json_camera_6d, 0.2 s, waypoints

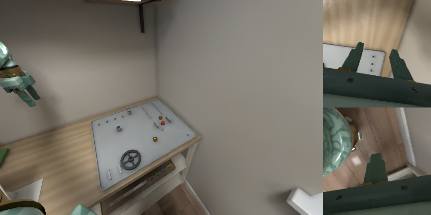R 304 807 507, 11 67 73, 91 -36 19, 0. L -598 -33 512, -1 79 61, -45 -54 71, 52. Base. Head 20 38. Camera 1414, 0 -79 -61
{"right": {"position": [0.304, 0.807, 0.507], "rotation": [-0.392, -0.649, 0.652, 0.913, -0.360, 0.190], "gripper": 0.000}, "left": {"position": [-0.598, -0.033, 0.512], "rotation": [-0.891, 0.273, -0.363, -0.454, -0.545, 0.705], "gripper": 0.052}, "base": [0.000, 0.000, 0.000], "head": [0.348, 0.662]}

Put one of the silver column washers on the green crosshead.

{"right": {"position": [0.305, 0.807, 0.507], "rotation": [-0.387, -0.651, 0.653, 0.915, -0.358, 0.185], "gripper": 0.000}, "left": {"position": [-0.583, -0.033, 0.513], "rotation": [-0.890, 0.281, -0.359, -0.456, -0.544, 0.704], "gripper": 0.052}, "base": [0.000, 0.000, 0.000], "head": [0.348, 0.662]}
